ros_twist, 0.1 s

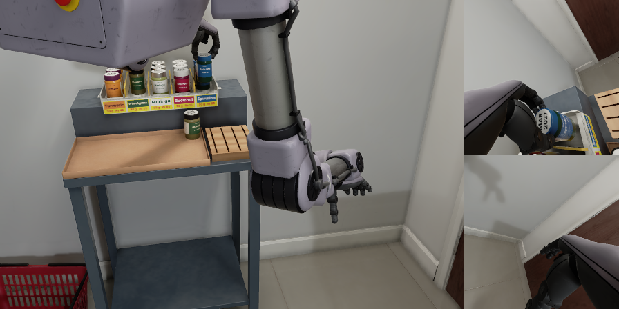R 514 -245 741, 18 -21 -96, 98 -6 20, 96, tips 15 -12 123, 26 105 124, 5 106 125, -16 106 122, -40 102 103. L 694 307 1039, 8 21 -97, -92 38 0, 43, tips 15 -16 124, 23 -75 125, 5 -73 125, -12 -43 56, -28 -40 51. Base. Camera -425 -476 1365, 76 46 -45, 51 -86 -2

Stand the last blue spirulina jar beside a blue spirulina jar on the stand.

right_twist: {linear: {x: 0.000, y: 0.000, z: 0.000}, angular: {x: 0.00, y: 0.00, z: 0.00}}
right_gripper: {position: 0.096}
right_thumb: {thumb_x: 0.000, thumb_y: 0.000, thumb_z: 0.000}
right_index: {index_x: 0.000, index_y: 0.000, index_z: 0.000}
right_middle: {middle_x: 0.000, middle_y: 0.000, middle_z: 0.000}
right_ring: {ring_x: 0.000, ring_y: 0.000, ring_z: 0.000}
right_little: {little_x: 0.000, little_y: 0.000, little_z: 0.000}
left_twist: {linear: {x: 0.014, y: 0.020, z: -0.045}, angular: {x: 0.00, y: 0.03, z: -0.04}}
left_gripper: {position: 0.028}
left_thumb: {thumb_x: 0.000, thumb_y: 0.000, thumb_z: 0.000}
left_index: {index_x: 0.000, index_y: 0.000, index_z: 0.000}
left_middle: {middle_x: 0.000, middle_y: 0.000, middle_z: 0.000}
left_ring: {ring_x: 0.000, ring_y: 0.000, ring_z: 0.000}
left_little: {little_x: 0.000, little_y: 0.000, little_z: 0.000}
cmd_vel: {linear: {x: 0.000, y: 0.000}, angular: {z: 0.00}}
